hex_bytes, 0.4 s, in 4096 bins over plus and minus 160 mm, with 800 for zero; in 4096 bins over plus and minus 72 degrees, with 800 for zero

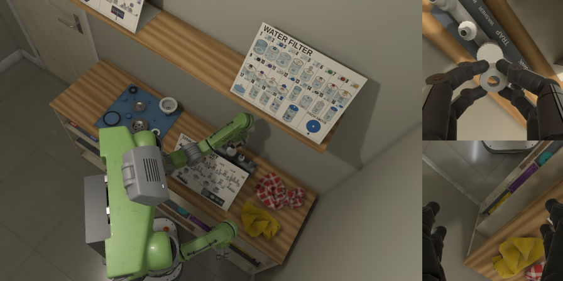R 220 1578 280, 0 100 0, -20 0 98, 126, tips 18 -74 147, 18 74 147, -18 74 147, -18 -74 147. L 316 1574 817, -1 100 0, -96 -1 -27, 7, tips 20 11 144, 18 -12 145, -18 -14 145, -18 15 145. Base. Camera 1775, 10 88 46, 99 -12 0

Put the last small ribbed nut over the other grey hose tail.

800800800800800800000800800800800800800800800800800800800B3950E9557FE7FD658FFF800800800800800800800800800800800800800800800
